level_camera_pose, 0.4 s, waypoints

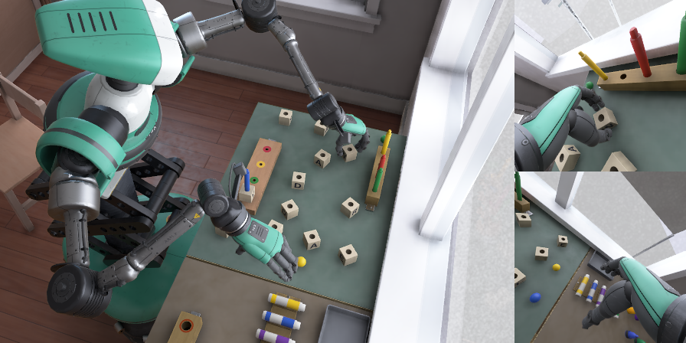R 27 982 557, 0 100 0, 95 0 -31, 96, tips 15 -12 123, 21 106 124, 4 106 125, -13 107 122, -28 104 102. L 279 1126 997, 0 100 0, -93 0 -36, 45, tips 15 -17 125, 24 -77 125, 7 -77 125, -10 -41 66, -22 -39 60. Base. Camera 1157, 1 78 63, 100 -1 0
R507746389500600500595500469096t500500500i500500500m500500500r500500500l500500500 L570781499500600500407500464045t500500500i500500500m500500500r500500500l500500500 B500500500

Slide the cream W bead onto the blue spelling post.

L570782499500600500407500463029t500492500i500507500m500509500
